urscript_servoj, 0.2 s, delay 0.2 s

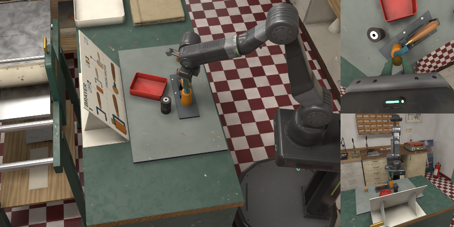R joints 4 36 80 0 64 -168, 568 -104 148, 0 0 -100, -29 -96 0, 26. Torso joints 478. Base. Camera 534 1076 1492, 5 -60 -80, -99 -10 1
servoj([0.0761, 0.6275, 1.4011, 0.0001, 1.1119, -2.9265])
rq_move(196)
set_torso([0.478])
set_base([0.000, 0.000, 0.0000])

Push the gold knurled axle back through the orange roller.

servoj([0.0764, 0.6582, 1.4280, 0.0004, 1.0514, -2.9270])
rq_move(254)
set_base([0.000, 0.000, -0.0002])
